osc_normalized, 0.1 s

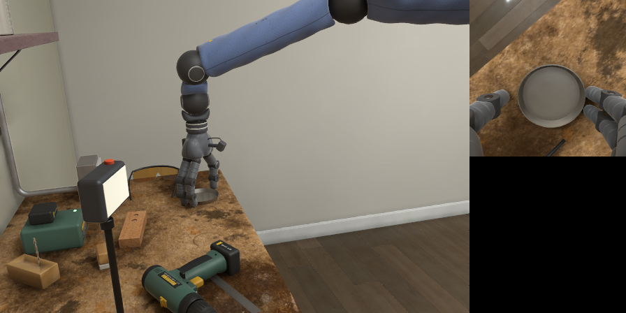R 884 -606 921, 0 1 -100, 38 92 1, 111, tips 0 -68 176, 15 64 178, -15 66 178. Camera 647 535 1393, 11 -95 -31, -99 -10 -5

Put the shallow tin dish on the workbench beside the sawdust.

[0.000, 0.000, 0.000, 0.000, 0.000, 0.000, -0.22, 0.000, 0.010, -0.002, 0.000, -0.019, -0.001, 0.000, -0.009, -0.002]
